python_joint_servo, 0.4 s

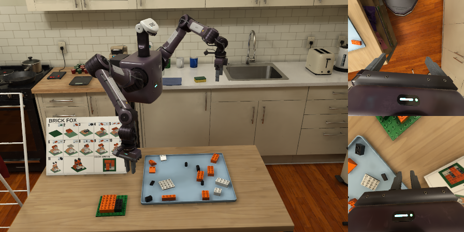R joints 20 129 -67 111 -40 20 11, 209 -594 83, 0 -1 -100, -99 16 0, 22. L joints 147 15 -131 88 -74 55 150, 498 117 354, 0 0 -100, 0 100 0, 110. Torso joints 755. Base. Camera 813 -1708 993, -29 85 -44, 95 31 -2
right.servo_j([0.352, 2.245, -1.168, 1.938, -0.698, 0.346, 0.187])
right.gripper.move(0.022)
left.servo_j([2.572, 0.264, -2.283, 1.534, -1.295, 0.961, 2.616])
left.gripper.move(0.110)
torso.move(0.755)
base.move(0.000, 0.000, 0.000)

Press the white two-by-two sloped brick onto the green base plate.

right.servo_j([0.425, 2.215, -1.022, 2.193, -0.851, 0.201, 0.712])
left.servo_j([2.572, 0.264, -2.283, 1.534, -1.295, 0.960, 2.617])
